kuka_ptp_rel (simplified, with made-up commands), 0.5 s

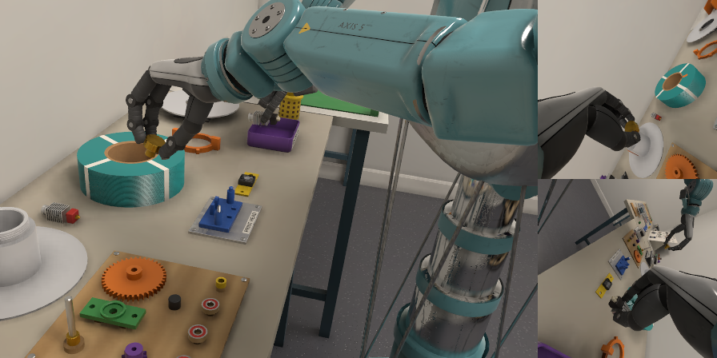R joints 28 68 -65 125 31 -33 -7, 358 -221 113, 36 -12 -93, 35 94 1, 9, tips 16 27 124, 18 58 126, 7 45 63. L joints 59 48 -80 109 20 -36 42, 519 121 198, 36 -10 -93, -70 62 -34, 18, tips 15 -29 124, 21 -63 125, 4 -62 125. Torso joints 417. Base. Camera 443 686 450, -10 -88 -46, -99 7 9

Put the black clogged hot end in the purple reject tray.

R: PTP_REL {A1 -6.42, A2 14.16, A3 -3.86, A4 -8.99, A5 3.69, A6 23.96, A7 -4.01}
R: GRIP(0.0)
L: GRIP(3.3)
